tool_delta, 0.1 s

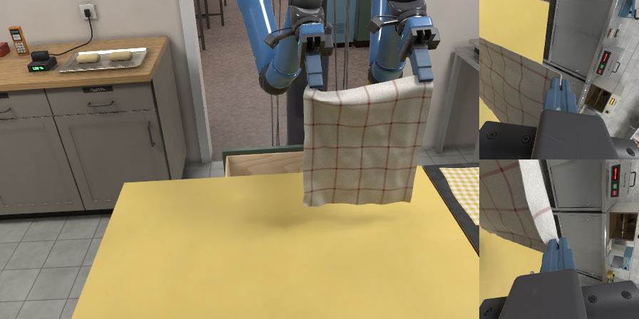R 135 370 854, 0 58 -82, -1 -82 -58, 3. L 361 371 852, 0 58 -81, -1 -81 -58, 2. Base. Camera 1547, -4 54 84, 100 7 0

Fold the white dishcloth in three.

R500500500500500500502 L500500500500500500498 B500500500
